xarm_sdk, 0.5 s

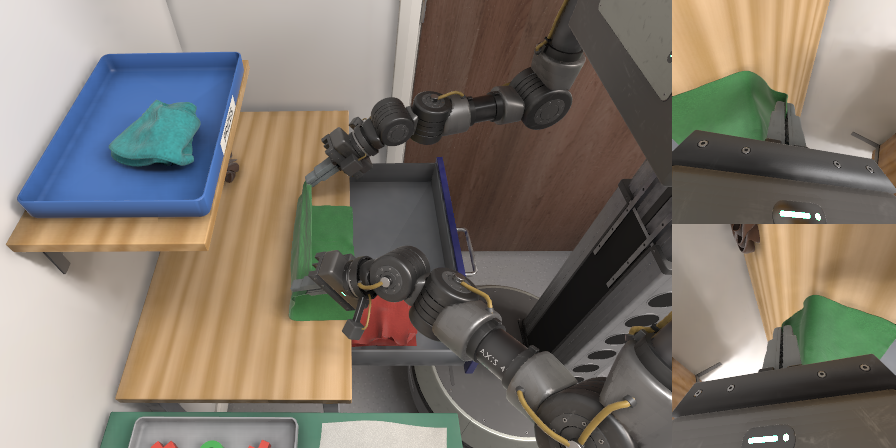R 559 -145 863, 79 20 -58, -56 -14 -81, 2. L 567 120 862, 79 -20 -57, 56 -14 82, 2. Base. Camera 477 516 1557, 3 -61 -79, -100 -2 -2
right.set_servo_cartesian([559.0, -145.0, 863.3, -125.4, 0.3, -76.0])
right.set_gripper_position(13)
left.set_servo_cartesian([567.2, 120.0, 861.6, 125.0, 0.1, 75.7])
left.set_gripper_position(15)
base.move(0.0, 0.0, 0.0)

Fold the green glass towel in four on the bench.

right.set_servo_cartesian([515.8, -145.6, 839.2, -120.9, 0.1, -76.1])
right.set_gripper_position(3)
left.set_servo_cartesian([525.4, 121.7, 837.8, 120.7, 0.0, 75.8])
left.set_gripper_position(8)
base.move(-0.1, 0.0, 0.0)
